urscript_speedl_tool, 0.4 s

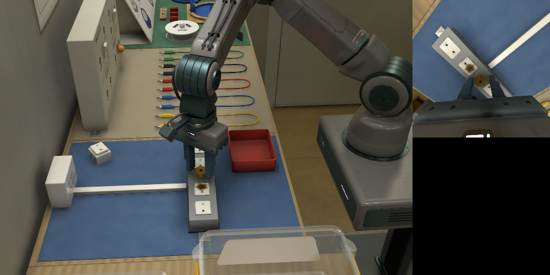R -20 662 783, 0 100 1, -83 0 56, 37. Base. Camera 718, -1 60 80, 100 1 0

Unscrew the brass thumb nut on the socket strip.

speedl(in_tool([-0.001, 0.002, 0.002, 0.00, 0.00, 0.47]), a=5)
rq_move(170)
set_base([0.000, 0.000, -0.002])
